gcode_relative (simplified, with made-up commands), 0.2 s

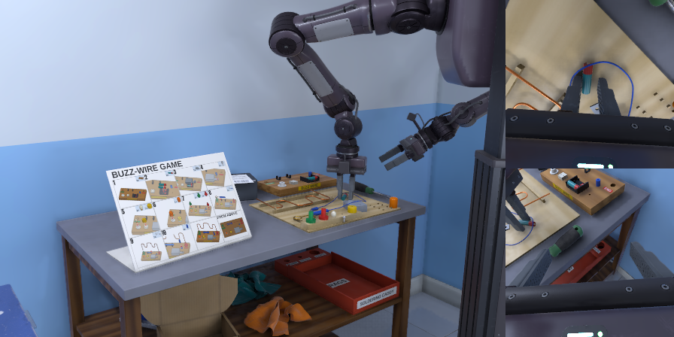R 447 186 88, 1 84 -54, 100 -1 0, 110. L 282 332 19, -1 0 -100, -29 -96 0, 21. Base. Camera -1231 496 459, 97 8 -23, 8 -100 0

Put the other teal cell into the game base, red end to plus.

T2 G91 G1 X3.5 Y-0.9 Z-0.1
